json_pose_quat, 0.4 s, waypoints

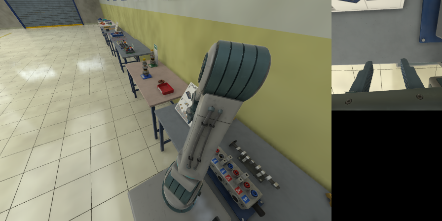R 300 -256 208, 2 0 -100, -100 0 -2, 46. Base. Head -29 45. Camera -5 110 779, 62 -35 -70, -49 -87 0
{"arm": {"position": [0.300, -0.256, 0.208], "rotation": [0.007, -0.706, 0.708, -0.004], "gripper": 0.046}, "base": [0.000, 0.000, 0.000], "head": [-0.510, 0.778]}

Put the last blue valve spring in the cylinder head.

{"arm": {"position": [0.300, -0.255, 0.208], "rotation": [0.007, -0.706, 0.708, -0.005]}, "base": [-0.093, 0.010, -0.228]}
